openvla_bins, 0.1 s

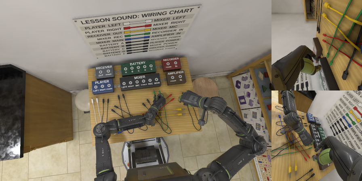R 281 73 892, -1 22 98, -85 -52 11, 6, tips 15 32 124, 15 62 126, 6 43 74, -10 40 66, -22 39 60. L 155 38 1083, -17 -62 76, -97 25 -2, 5, tips 15 -32 124, 16 -61 125, 6 -44 74, -10 -40 66, -22 -39 60. Base. Camera 1965, 0 -21 -98

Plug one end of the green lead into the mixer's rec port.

128 128 128 128 128 128 15 128 128 128 128 128 128 128 128 128 128 128 128 128 128 128 128 129 132 128 128 128 15 128 128 128 128 128 128 128 128 128 128 128 128 128 128 128 128 128 128
